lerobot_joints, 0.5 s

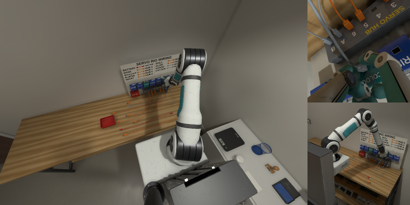R joints 24 49 100 -61 -17 42, 712 -217 162, 66 -1 -75, 75 0 66, 38, tips 0 28 100, 16 -8 147, 16 22 108, -15 20 107, -16 -8 148. Torso joints 875. Camera 11 162 950, 53 -18 -83, -33 -95 0
{"j1.pos": 23.9, "j2.pos": 49.5, "j3.pos": 100.3, "j4.pos": -61.4, "j5.pos": -17.4, "j6.pos": 41.7, "grip.pos": 24, "thumb_x.pos": 0.0, "thumb_y.pos": 28.3, "thumb_z.pos": 99.6, "index_x.pos": 16.0, "index_y.pos": -7.6, "index_z.pos": 147.3, "middle_x.pos": 16.1, "middle_y.pos": 21.6, "middle_z.pos": 107.9, "ring_x.pos": -15.3, "ring_y.pos": 20.5, "ring_z.pos": 107.3, "little_x.pos": -16.4, "little_y.pos": -7.7, "little_z.pos": 147.6, "t1.pos": 874.8}

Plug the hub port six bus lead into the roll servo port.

{"j1.pos": 24.2, "j2.pos": 48.2, "j3.pos": 101.7, "j4.pos": -61.7, "j5.pos": -17.7, "j6.pos": 41.5, "grip.pos": 24, "thumb_x.pos": 0.0, "thumb_y.pos": 28.2, "thumb_z.pos": 99.7, "index_x.pos": 17.5, "index_y.pos": -6.4, "index_z.pos": 146.9, "middle_x.pos": 16.1, "middle_y.pos": 21.7, "middle_z.pos": 107.9, "ring_x.pos": -15.4, "ring_y.pos": 20.6, "ring_z.pos": 107.4, "little_x.pos": -16.9, "little_y.pos": -6.2, "little_z.pos": 147.1, "t1.pos": 874.8}
